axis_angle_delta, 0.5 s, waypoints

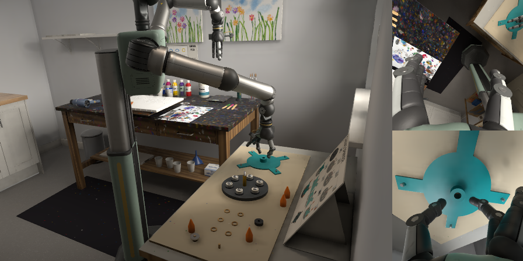R 608 -53 863, -2 3 -100, -51 86 4, 45, tips 0 -32 145, 23 103 129, 0 31 146, -23 103 129. L 426 387 1311, 0 0 -100, 0 -100 0, 126, tips 0 76 145, 23 -74 147, 0 -74 147, -23 -74 147. Base. Camera 267 -1434 1491, 0 94 -33, 100 -2 -5

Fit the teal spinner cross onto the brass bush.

right position: -0.4 0.0 -2.5; rotation: 0.18 -0.98 0.08 0.1; gripper: 4.1; thumb: 0.0 0.3 0.0; index: 0.0 0.0 0.0; middle: 0.0 -0.3 0.0; ring: 0.0 0.0 0.0
left position: 0.0 0.0 0.0; rotation: 0.59 0.75 0.30 0.1
base: 0.0 0.0 0.0
